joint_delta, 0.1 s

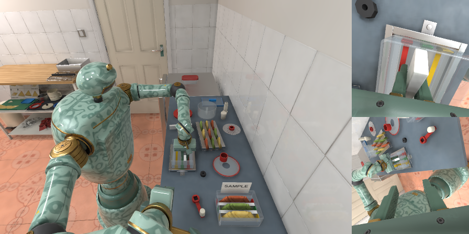R joints 106 65 -69 76 -95 130 -20, 483 -349 306, -3 71 -71, 0 -71 -71, 46. L joints 101 18 -101 97 -118 94 -29, 468 38 38, 1 -1 -100, -99 -17 -1, 13. Torso joints 295. Base. Camera 574 -596 790, -18 78 -59, 98 20 -4

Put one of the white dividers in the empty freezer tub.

R500500500499500500500500 L499499499499499499501513 B500500500
